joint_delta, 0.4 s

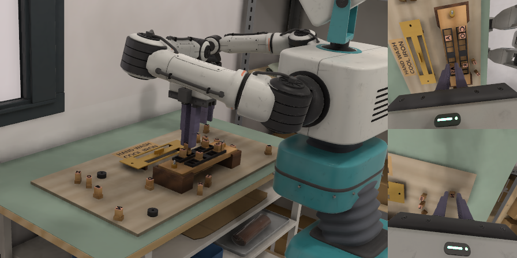R joints 95 21 -111 43 107 -81 11, 632 -253 60, 0 0 -100, 16 -99 0, 27. L joints 101 24 -99 100 99 -84 -11, 435 65 107, 0 0 -100, -100 -8 0, 15. Torso joints 357. Base. Camera -451 1110 615, 61 -73 -32, -75 -66 8

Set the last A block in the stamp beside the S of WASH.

R494500501499498505500500 L496501497501495504500493 B500500500
